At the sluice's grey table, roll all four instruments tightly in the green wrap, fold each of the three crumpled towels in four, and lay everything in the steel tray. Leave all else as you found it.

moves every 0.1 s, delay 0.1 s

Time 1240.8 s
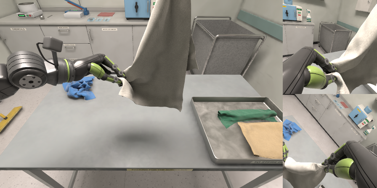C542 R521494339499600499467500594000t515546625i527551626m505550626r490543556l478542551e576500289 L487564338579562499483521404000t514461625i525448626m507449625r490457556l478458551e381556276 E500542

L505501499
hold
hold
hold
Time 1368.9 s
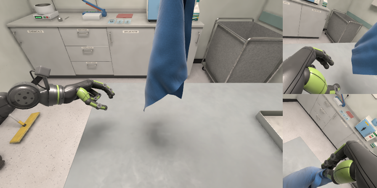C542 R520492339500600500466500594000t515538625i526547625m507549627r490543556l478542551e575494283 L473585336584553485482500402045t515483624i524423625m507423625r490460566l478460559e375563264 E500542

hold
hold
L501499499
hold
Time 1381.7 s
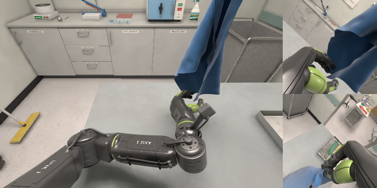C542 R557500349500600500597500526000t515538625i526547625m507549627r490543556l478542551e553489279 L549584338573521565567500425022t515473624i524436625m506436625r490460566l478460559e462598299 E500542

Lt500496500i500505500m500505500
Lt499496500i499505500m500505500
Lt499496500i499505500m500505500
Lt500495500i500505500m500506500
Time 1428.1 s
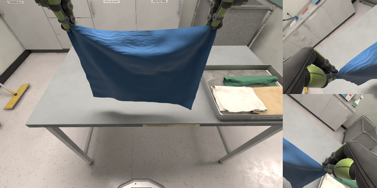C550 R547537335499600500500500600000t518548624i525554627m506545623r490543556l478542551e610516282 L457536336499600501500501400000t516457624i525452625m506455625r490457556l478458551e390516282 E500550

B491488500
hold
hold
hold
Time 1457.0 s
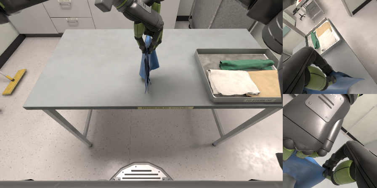C555 R507569366500600500400500499000t515535625i523549625m507551627r490543556l478542551e577534312 L507569341501600500400501499000t513464625i517449626m506450626r490457556l478458551e418529307 E500555

hold
hold
hold
hold
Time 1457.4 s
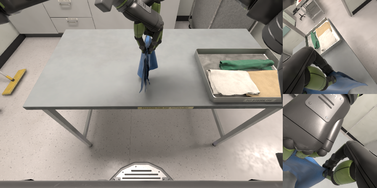C555 R507569366500600500400500499000t515535625i523549625m507551627r490543556l478542551e577534312 L507569341501600500400501499000t513464625i517449626m506450626r490457556l478458551e418529307 E500555

hold
hold
hold
hold
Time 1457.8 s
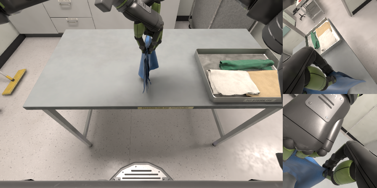C555 R507569366500600500400500499000t515535625i523549625m507551627r490543556l478542551e577534312 L507569341501600500400501499000t513464625i517449626m506450626r490457556l478458551e418529307 E500555

hold
hold
hold
hold
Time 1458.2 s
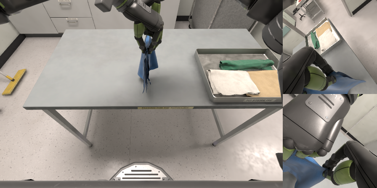C555 R507569366500600500400500499000t515535625i523549625m507551627r490543556l478542551e577534312 L507569341501600500400501499000t513464625i517449626m506450626r490457556l478458551e418529307 E500555

hold
hold
hold
hold
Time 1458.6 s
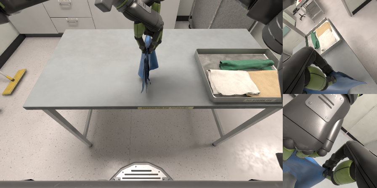C555 R507569366500600500400500499000t515535625i523549625m507551627r490543556l478542551e577534312 L507569341501600500400501499000t513464625i517449626m506450626r490457556l478458551e418529307 E500555

hold
hold
hold
hold
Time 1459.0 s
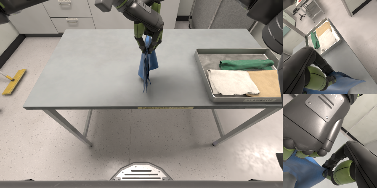C555 R507569366500600500400500499000t515535625i523549625m507551627r490543556l478542551e577534312 L507569341501600500400501499000t513464625i517449626m506450626r490457556l478458551e418529307 E500555

hold
hold
hold
hold
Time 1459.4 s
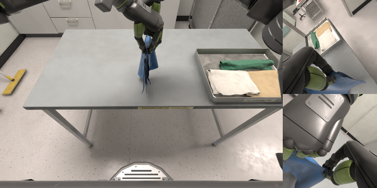C555 R507569366500600500400500499000t515535625i523549625m507551627r490543556l478542551e577534312 L507569341501600500400501499000t513464625i517449626m506450626r490457556l478458551e418529307 E500555

hold
B500495500
B500483500
L503499499 B501470500
B501458500
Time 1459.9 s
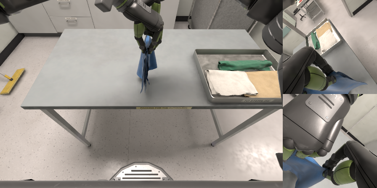C555 R507569366500600500400500499000t515535625i523549625m507551627r490543556l478542551e578534312 L508569341501600500400501499000t513464625i517449626m506450626r490457556l478458551e419529307 E500555

L507499499 B501450499
R503499498500500501500 B501444499
R499499498 B501444500
B501448500
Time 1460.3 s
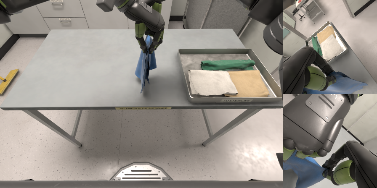C555 R507569366499600500400499499000t515535625i523549625m507551627r490543556l478542551e574534311 L508569341500600500400500499000t513464625i517449626m506450626r490457556l478458551e415529307 E500555

B501455500
B501465500
B500476500
B500489500
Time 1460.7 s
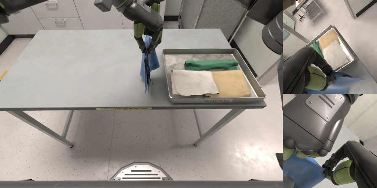C555 R506569366499600500400499499000t515535625i523549625m507551627r490543556l478542551e574534312 L507569341500600500400500499000t513464625i517449626m506450626r490457556l478458551e415529307 E500555

hold
hold
hold
hold
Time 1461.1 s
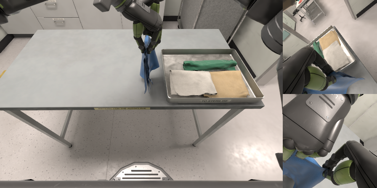C555 R506569366499600500400499499000t515535625i523549625m507551627r490543556l478542551e578534312 L507569341501600500400501499000t513464625i517449626m506450626r490457556l478458551e418529307 E500555

hold
hold
hold
hold
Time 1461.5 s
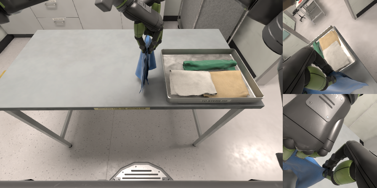C555 R507569366499600500400499499000t515535625i523549625m507551627r490543556l478542551e577534312 L507569341501600500400501499000t513464625i517449626m506450626r490457556l478458551e418529307 E500555

hold
L499499499
R499499498 L499499498 B501499500
R497499497 L498499497 B501497500
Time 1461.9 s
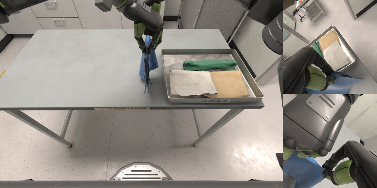C555 R507569366499600500400499499000t515535625i523549625m507551627r490543556l478542551e577534312 L507569341501600500400501499000t513464625i517449626m506450626r490457556l478458551e418529307 E500555

R496499497 L497499498 B501496500
R497499497 L496499497 B502495500
R496498496 L494499496 B503494500
R494499496 L493499496 B503493500
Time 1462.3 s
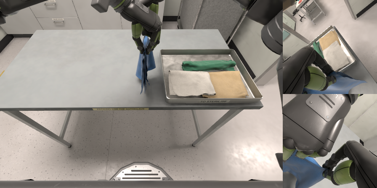C555 R505569365499600500400499499000t515535625i523549625m507551627r490543556l478542551e577534312 L506569340501600500400501499000t513464625i517449626m506450626r490457556l478458551e416529307 E500555

R493499496 L493499496 B503492500
R492499495 L492499495 B504491501
R491498494 L492499495 B504490501
R490499495 L491499495 B504490500
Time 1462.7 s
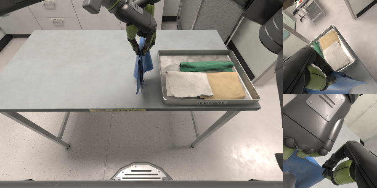C555 R501569363499600500400499499000t515535625i523549625m507551627r490543556l478542551e575534312 L502569338501600500400501499000t513464625i517449626m506450626r490457556l478458551e413530305 E500555

R490499494 L489499494 B505489500
R489499493 L488499493 B506488501
R488499494 L488499494 B505487501
R488499494 L488499494 B505486500
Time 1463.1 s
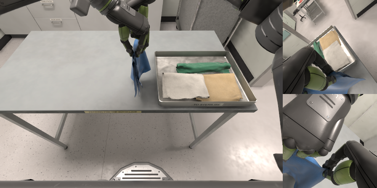C555 R497569361499600500400499499000t515535625i523549625m507551627r490543556l478542551e573534312 L497569336501600500400501499000t513464625i517449626m506450626r490457556l478458551e408530303 E500555

R488498493 L488499493e489500493 B506486500
R488498492 L488499492e490499493 B506486501
R487499493500501500500 L486499493e489500492 B506485501
R486499493 L485499493500501500500 B507484500
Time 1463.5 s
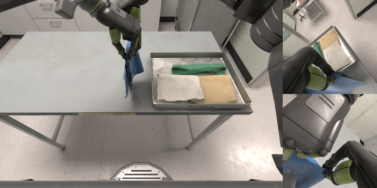C555 R491569359499600500400499499000t515535625i523549625m507551627r490543556l478542551e570533312 L492569334501600500400501499000t513464625i517449626m506450626r490457556l478458551e403531299 E500555

R486499492e491496501 L486499493 B507484500
R487499493e490495501 L487499493 B506485501
R486499493 L486499493 B506485501
R485499492 L486498492 B507485501
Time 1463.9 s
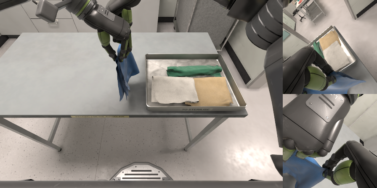C555 R485569356499600500400499500000t515535625i523549625m507551627r490543556l478542551e568532313 L486569331501600500400501500000t513464625i517449626m506450626r490457556l478458551e398532296 E500555

R486498492 L486499492 B507484500
R487499493 L487499493 B506484500
R488499493 L488499493 B506485501
R488498493 L488498493 B506486501
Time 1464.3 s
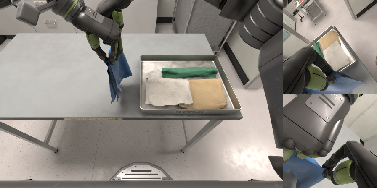C555 R478569353499600500400499500000t515535625i523549625m507551627r490543556l478542551e563531313 L479569328501600500400501500000t513464625i517449626m506450626r490457556l478458551e393533291 E500555

R487498493 L487499493 B506486501
R487499493 L487499493 B506486500
R489499494 L488499494 B506486500
R490499494 L490499494 B505487500
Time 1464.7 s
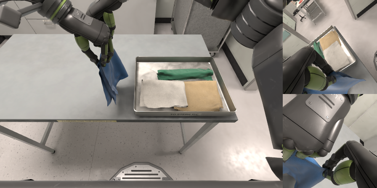C555 R472569351500600500400500500000t515535625i523549625m507551627r490543556l478542551e560531313 L473569326501600500400501500000t513464625i517449626m506450626r490457556l478458551e389535287 E500555

R491499494 L490499494 B505488501
R490499494 L490499494 B505489501
R490499494e491496499 L491499495 B505490501
R492499495 L492499496 B504491500
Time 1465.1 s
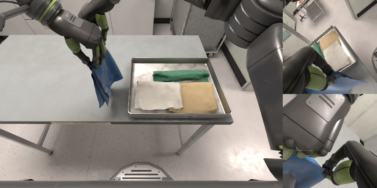C555 R467569349499600500400499500000t515535625i523549625m507551627r490543556l478542551e556531313 L468569324501600500400501500000t513464625i517449626m506450626r490457556l478458551e385536284 E500555

R494498496 L493499496500501501500 B503491500
R495499496 L494499495 B503492500
R495498496 L496499495500500500500e496499494 B503493500
R496499497 L496499497 B502495500
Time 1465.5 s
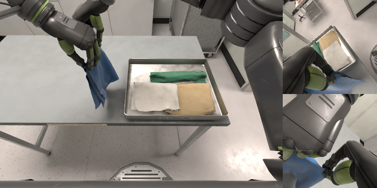C555 R464569347499600500400499500000t515535625i523549625m507551627r490543556l478542551e554530313 L465569322500600500400500501000t513464625i517449626m506450626r490457556l478458551e383537281 E500555

R496499497500501500500 L496499498 B502496501
R497499497 L497499497 B502496501
L499499498
R501499499 L501499499
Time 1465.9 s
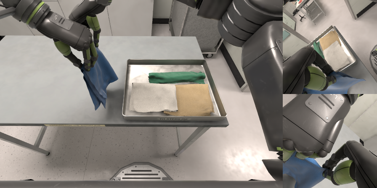C555 R462569347500600500400500501000t515535625i523549625m507551627r490543556l478542551e553529313 L463569322501600500400501501000t513464625i517449626m506450626r490457556l478458551e383537279 E500555

R501498498
hold
hold
R502499499
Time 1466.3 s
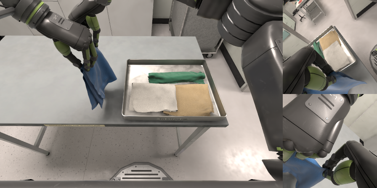C555 R462569347500600500400500501000t515535625i523549625m507551627r490543556l478542551e553529313 L463569322501600500400501501000t513464625i517449626m506450626r490457556l478458551e383537279 E500555

hold
hold
hold
hold
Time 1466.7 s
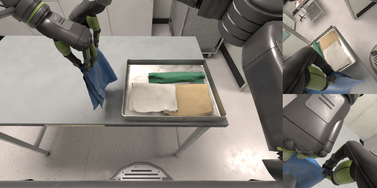C555 R462569347499600500400499501000t515535625i523549625m507551627r490543556l478542551e553529313 L463569322501600500400501501000t513464625i517449626m506450626r490457556l478458551e383537279 E500555

hold
R502501499500500502500 L502501499500500502500
R503504499500500504500 L503504499500500504500
R506508500500500508500 L506508500500500508500
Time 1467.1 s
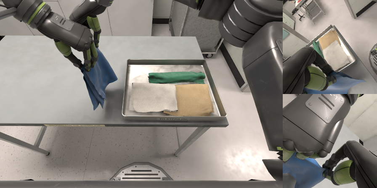C555 R463570347498600500400498501000t515535625i523549625m507551627r490543556l478542551e554530313 L463570322499600500400499501000t513464625i517449626m506450626r490457556l478458551e383536280 E500555

R509511501500500511500 L508511500500500511500
R512513501500500513500 L512513500501500513500
R515513501500500513500 L515512500501500513500
R519510500501500513500 L518509499500500513500
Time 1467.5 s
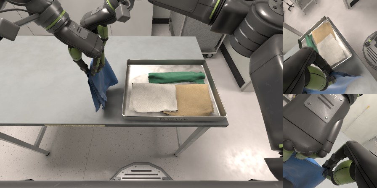C555 R465575347481598500402481501000t515535625i523549625m507551627r490543556l478542551e563538315 L466575322482598500402482501000t513464625i517449625m506450626r490457556l478458551e388534285 E500555

R521507500501500512500 L520507499500500512500
R523506499500500510500e528520496 L523505499500500510500
R524505499500500508500e526517494 L523505498500500508500
R524505500500499506500e524514493 L523505499501500506500
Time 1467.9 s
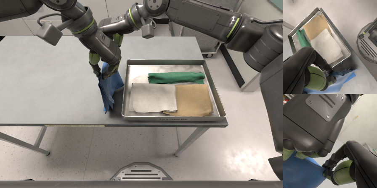C555 R473579347465594501406465501000t515535625i523549625m507551627r490543556l478542551e577549314 L474579322466594500406466501000t513464625i517449626m506450626r490457556l478458551e398529295 E500555

R523506500499499504500e520515493 L523506499500500504500e524494514
R522504500500500503500 L522504499500500503500
R522506499500500503500 L522505499500500503500
R522507500 L522507499
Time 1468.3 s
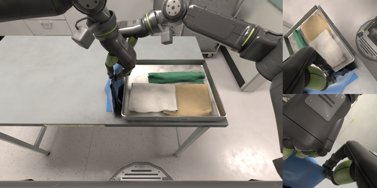C555 R483581348459591501409459501000t515535625i523549625m507551627r490543556l478542551e587554310 L483581323460592500408460501000t513464625i517449626m506450626r490457556l478458551e409525301 E500555

R522507500500500501500 L522507499501500501500
R521507499500500501500 L521507498
R520508499 L520508498
R520509499 L520509498
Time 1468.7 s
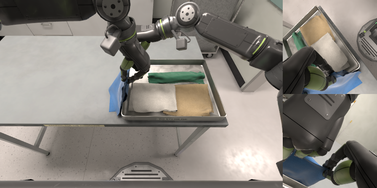C555 R491584348457590500410457501000t515535625i523549625m507551627r490543556l478542551e594558306 L492584323458591501409458501000t513464625i517449626m506450626r490457556l478458551e418525306 E500555

R520508499e513504492 L520509499500500500500e520502508
R520509499 L519508498e521501507
R520509499 L519508498e519502506
R519510499 L519510498e519503506
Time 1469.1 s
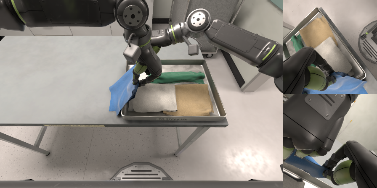C555 R501589348457590500410457501000t515535625i523549625m507551627r490543556l478542551e600561303 L501588323458591501409458501000t513464625i517449626m506450626r490457556l478458551e426526309 E500555

R519510499 L519511498
R518510499 L518511498
R518511498 L518511498
R518511498 L518511498
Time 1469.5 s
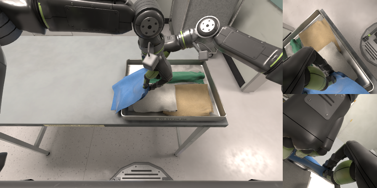C555 R509594347457590500410457501000t515535625i523549625m507551627r490543556l478542551e605564299 L510594322458591501409458501000t513464625i517449626m506450626r490457556l478458551e434528312 E500555

R518512499 L518512498
R518512499 L517512498
R517511499 L517511498
R517511499e508502492 L517511498
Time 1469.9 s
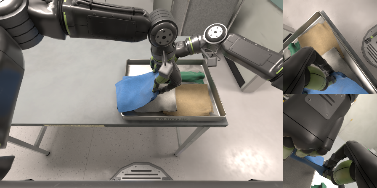C555 R517599347457590500410457500000t515535625i523549625m507551627r490543556l478542551e609567294 L518599322458591501409458501000t513464625i517449626m506450626r490457556l478458551e442531314 E500555

R518511499 L517511498
R518511499 L518511498500500500500
R518511499 L518512498
R517512499500500501500 L517512498500500501500
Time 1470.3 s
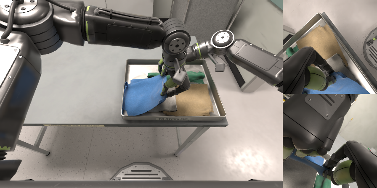C555 R525604347457590500410457501000t515535625i523549625m507551627r490543556l478542551e612569291 L526604322458591500409458501000t513464625i517449626m506450626r490457556l478458551e450535315 E500555

R516512500500500502500 L516512499500500502500e522518501
R515511500501500502500 L515511499500500502500e520523501
R513510499501500502500 L512509498500500502500e516521500
R508507499500500502500 L507506498500500502500e511515499
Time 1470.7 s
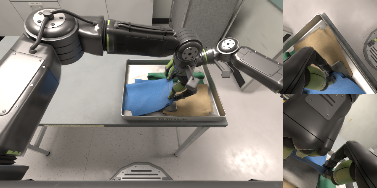C555 R532610347454589501411454500000t515535625i524549625m507551627r490543556l478542551e614572287 L533610322455589500411455501000t513464625i517449626m506450626r490457556l478458551e459542315 E500555

R504503499 L504504498e507511499
R501500500 Le504508500
hold
hold
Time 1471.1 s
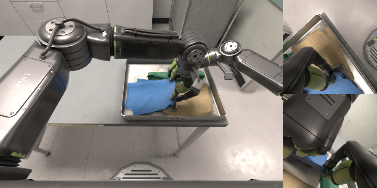C555 R534611347453588500412453500000t515535625i524549625m507551627r490543556l478542551e615574286 L535611322454589500411454501000t513464625i517449626m506450626r490457556l478458551e462547315 E500555

R499500499
hold
hold
R497496499 L498495499
R495492500 L496491499e497504501
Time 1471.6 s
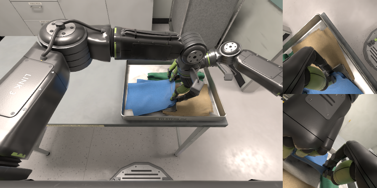C555 R534612347453588500412453500000t515535625i524549625m507551627r490543556l478542551e615573285 L535612322454589500411454501000t513464625i517449626m506450626r490457556l478458551e462547315 E500555

R493485500500500499500 L492485499500500499500
R490479499500500498500 L489481499500500498500
R487476499500500497500 L487476498500500497500
R486472499500500497500 L486472498501500497500
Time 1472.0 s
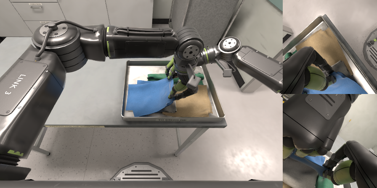C555 R531607347454589500411454501000t515535625i524549625m507551627r490543556l478542551e615572286 L532607322456590500410456501000t513464625i517449626m506450626r490457556l478458551e458548315 E500555

R484471499500500497500 L484472499500500497500
R482472499500500496500 L482473499500500496500
R479474499500500495500 L479474499500500496500
R476475499500500495500 L477475499500499495500
